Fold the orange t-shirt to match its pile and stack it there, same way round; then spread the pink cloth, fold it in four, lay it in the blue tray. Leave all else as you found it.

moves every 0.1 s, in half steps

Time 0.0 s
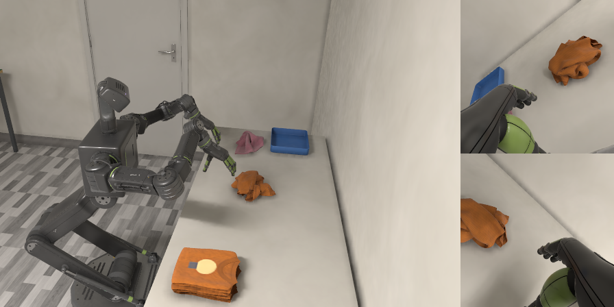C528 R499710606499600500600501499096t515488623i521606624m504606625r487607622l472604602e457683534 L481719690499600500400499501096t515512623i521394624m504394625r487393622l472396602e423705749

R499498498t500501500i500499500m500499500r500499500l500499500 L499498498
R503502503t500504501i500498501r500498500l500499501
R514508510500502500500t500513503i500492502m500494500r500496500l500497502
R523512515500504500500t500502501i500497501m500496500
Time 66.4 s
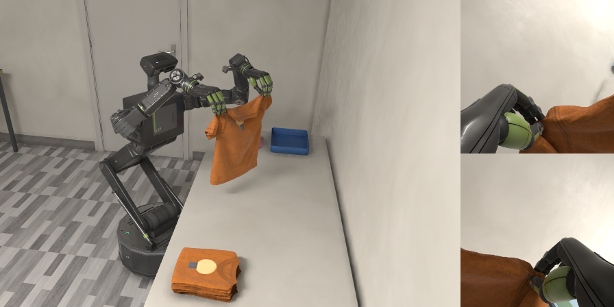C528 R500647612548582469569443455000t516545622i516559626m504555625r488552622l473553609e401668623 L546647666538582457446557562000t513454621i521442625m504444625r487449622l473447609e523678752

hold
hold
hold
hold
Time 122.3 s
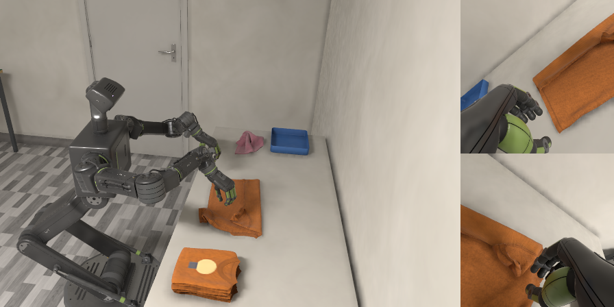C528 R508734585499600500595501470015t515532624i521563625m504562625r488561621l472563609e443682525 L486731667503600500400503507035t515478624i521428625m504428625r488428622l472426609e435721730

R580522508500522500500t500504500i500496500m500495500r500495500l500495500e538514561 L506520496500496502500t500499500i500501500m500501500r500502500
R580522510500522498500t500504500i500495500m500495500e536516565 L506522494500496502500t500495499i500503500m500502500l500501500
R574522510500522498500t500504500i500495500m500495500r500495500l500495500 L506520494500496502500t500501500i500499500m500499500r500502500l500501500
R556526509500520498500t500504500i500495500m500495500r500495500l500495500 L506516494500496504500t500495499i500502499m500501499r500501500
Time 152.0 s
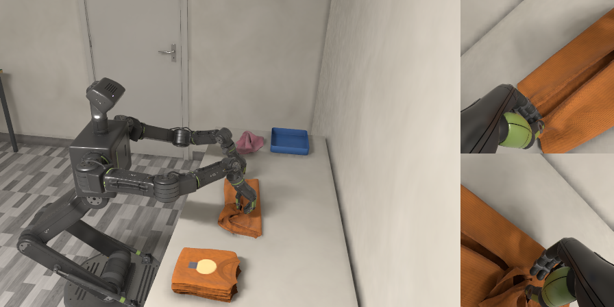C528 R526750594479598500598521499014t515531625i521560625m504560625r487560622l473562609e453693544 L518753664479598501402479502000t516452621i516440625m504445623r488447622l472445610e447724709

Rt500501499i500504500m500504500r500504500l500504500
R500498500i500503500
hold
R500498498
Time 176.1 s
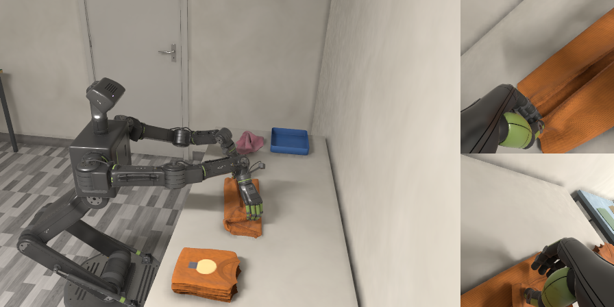C528 R537751585499600500549500413030t515524624i521569625m504570625r487570621l472572609e457696569 L518753664479598501402479502000t516452621i516440625m504445623r488447622l472445610e448724709

R524498497500496498500
R520494498500494498500
R514488498500494498500
R510480496500496498500
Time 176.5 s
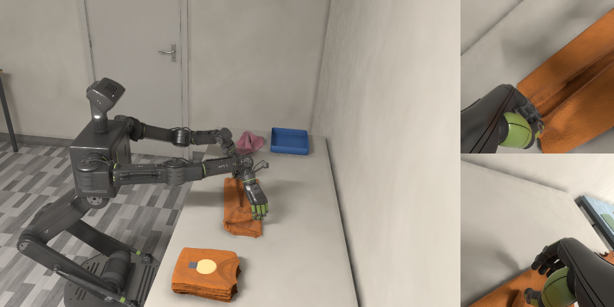C528 R542749584500600500553500415030t515524624i521569625m504570625r487570621l472572609e456697577 L518753664479598500402479502000t516452621i516440625m504445623r488447622l472445610e448724709

R508474496500496500500
R504474496500496500500
R500476496500496498500
R498484494
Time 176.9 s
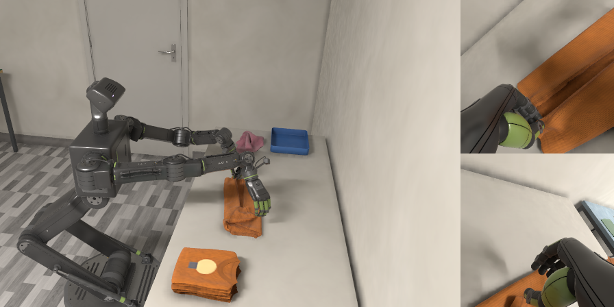C528 R544744584501600500555499417030t515524624i521569625m504570625r487570621l472572609e456695581 L518753664479598500402479502000t516452621i516440625m504445623r488447622l472445610e447724709

R496494496
hold
hold
hold
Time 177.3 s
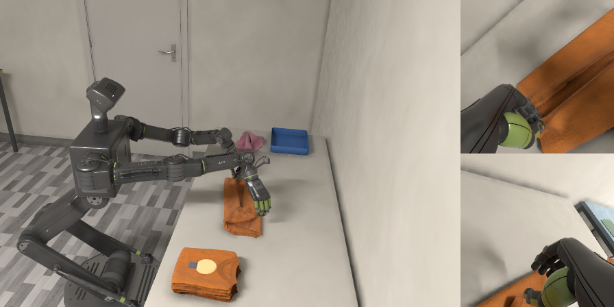C528 R544744584501600500555500417030t515524624i521569625m504570625r487570621l472572609e456695581 L518753664479598500402479502000t516452621i516440625m504445623r488447622l472445610e448724709

hold
R496486490500490500500t500499500i500501500m500501500r500501500l500501500
R492472486500480502500t500498500i500502500m500502500r500502500l500503500
R486464480500474502500r500502500
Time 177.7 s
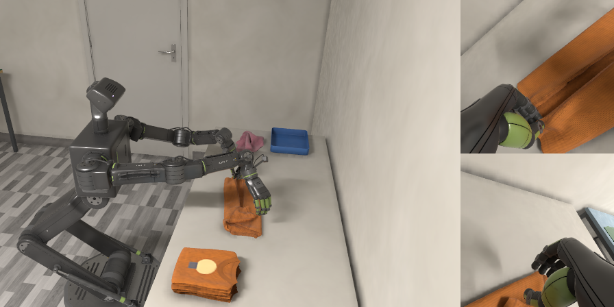C528 R544741583500600500563500423032t515523624i521571625m504571625r487571621l472573609e457692572 L518753664479598500402479502000t516452621i516440625m504445623r488447622l472445610e447724709

R482462480500470500500t500497500i500503500m500503500r500503500l500503500
R479460478502468500500
R478462481502466500500t500497500i500503500m500503500r500503500l500502500
R476462481500464500500
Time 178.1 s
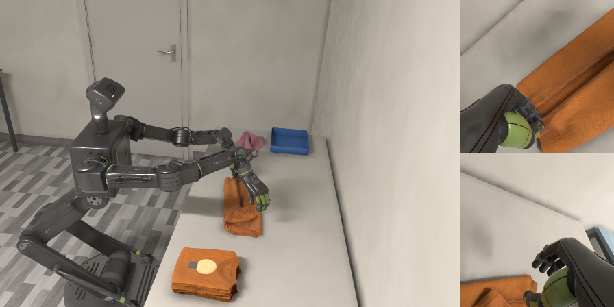C528 R539733578500600500581500441038t515520624i521574625m504574625r487574622l472576609e455687552 L518753664479598500402479502000t516452621i516440625m504445623r488447622l472445610e447724709

R476464481500462502500m500501500r500501500
R474466481500462500500
R472470481500464500500
R470472481502464500500
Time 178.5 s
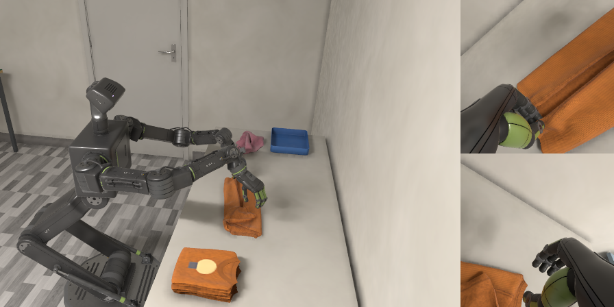C528 R535727574500600499593500463040t515520624i521575625m504575625r487575622l472576609e450684537 L518753664479598500402479502000t516452621i516440625m504445623r488447622l472445610e447724709

R470472483500464500500
R470476485500468500500
R470480487500470502500
R472484487500472502500e479498466
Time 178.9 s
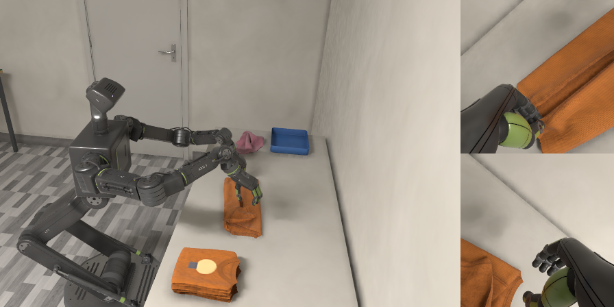C528 R528722571500600500599500490040t515520624i521575625m504575625r487575622l472576609e444684526 L518753664479598501402479502000t516452621i516440625m504445623r488447622l472445610e448724709

R476486489500478500500e481496472
R486492494500488500500e488498484
hold
hold
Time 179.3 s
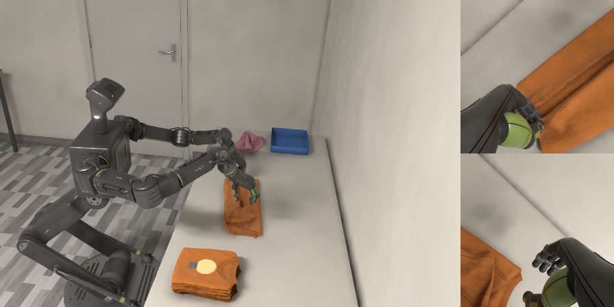C528 R525720569500600499600500498040t515520624i521575625m504575625r487575622l472576609e441683522 L518753664479598501402479502000t516452621i516440625m504445623r488447622l472445610e448724709

hold
hold
L502498500
L508498502
L510498502
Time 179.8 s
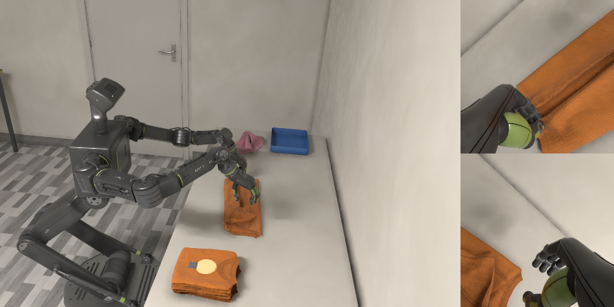C528 R525720569500600500600500498040t515520624i521575625m504575625r487575622l472576609e442683522 L519753664479598501402479502000t516452621i516440625m504445623r488447622l472445610e448724709

L508498502
L504498502
hold
L498496500
hold
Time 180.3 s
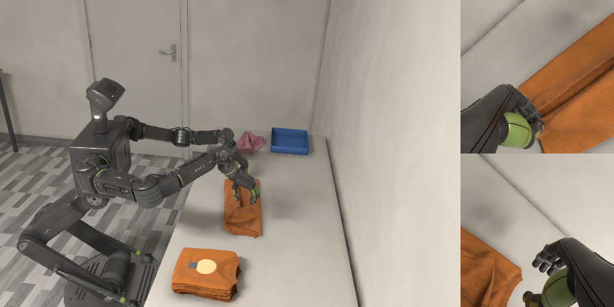C528 R525720569500600500600500498040t515520624i521575625m504575625r487575622l472576609e442683522 L521753664479598501402479502000t516452621i516440625m504445623r488447622l472445610e448724708

Li504521492
L502498500t502483491i504519493m501503499r500499500l500499500
L504496500t499500500i502509498m500499501r500496500l500496500
Lt497513503i499502499m500495502r500494500l500494500
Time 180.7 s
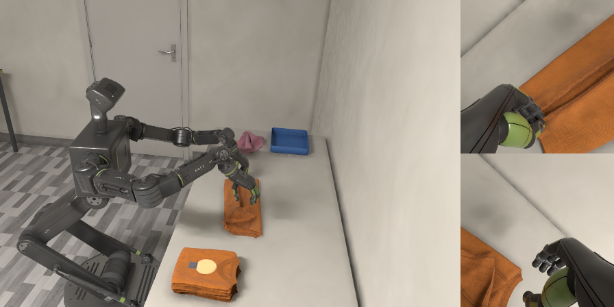C528 R525720569500600499600500498040t515520624i521575625m504575625r487575622l472576609e442683522 L521753664479598501402479502000t518452621i522440626m504446623r488446622l472444609e449723708

L502496500t496517503i499499499m500492502r500493500l500494500
L504496500t497517503m500493502l500495500
L504496500i500495501m500495501r500495500l500495500
L502496500t500503500
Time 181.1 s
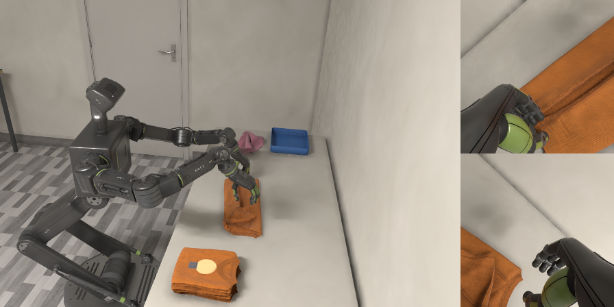C528 R525720569500600500600500498040t515520624i521575625m504575625r487575622l472576609e442683522 L522753664479598501402479502018t514471625i521438625m504438626r488438622l472436610e449723707

L502496500t501502500i500496500m500497500r500496500l500496500
L504496500t501501500
Lt500503500i500496500m500496500r500496500l500496500
L502496500
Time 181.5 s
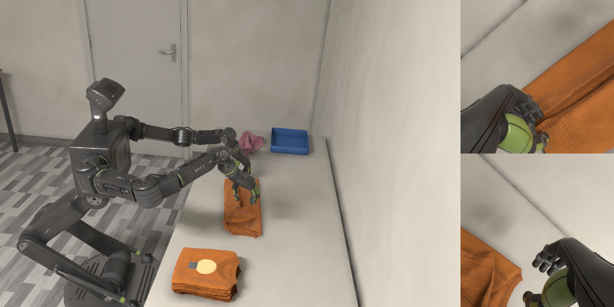C528 R525720569500600500600500498040t515520624i521575625m504575625r487575622l472576609e442683522 L523752664479598501402479502022t515472624i521434625m504435626r488434622l472432610e450722706

L504496500t500502500
hold
hold
hold
L514496502500500496500t500501500m500499500r500499500l500499500
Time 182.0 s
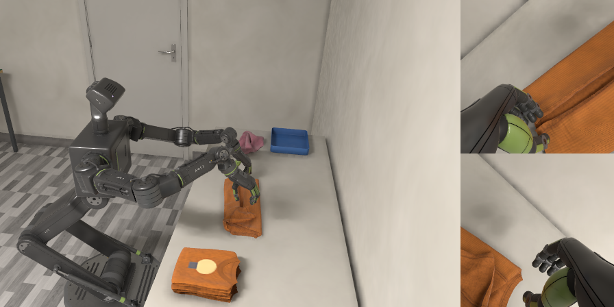C528 R525720569500600500600500498040t515520624i521575625m504575625r487575622l472576609e442683522 L524752664479598501402479502026t515473624i521433626m504433626r487432622l472431610e450722706

L528496503500502490500t500502500i500498500m500498500r500498500l500498500
L528490503500504488500
L520482506500506488500t500503500i500497500m500497500r500497500l500497500
L514464510500512490500r500498500
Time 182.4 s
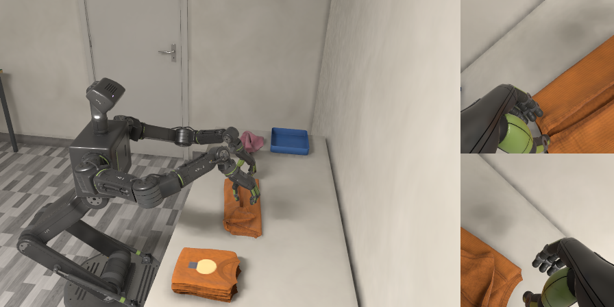C528 R526721569499600500600500498040t515520624i521575625m504575625r487575622l472576609e442683522 L530751664485599501401485504029t515475624i521431626m504431626r487430622l472429610e451721705

L510450514498516490500t500503500i500497500m500497500r500497500l500497500
L504444516498520490500
L498446518500524492500t500503500i500498500m500498500r500498500l500497500
L495450522498526494500
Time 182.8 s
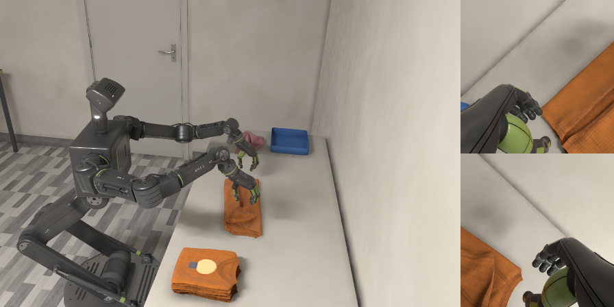C528 R525720569500600500600500498040t515520624i521575625m504575625r487575622l472576609e442683522 L532739668493600502402493520036t514478624i521428626m504427626r487427622l472425610e451717708

L491456526498530496500t501502500i500498500m500498500r500498500l500498500
L485460532498530498500e491480528
L481462534498530498500t500502500i500498500m500498500r500498500l500498500
L477464539498530496500t500502500
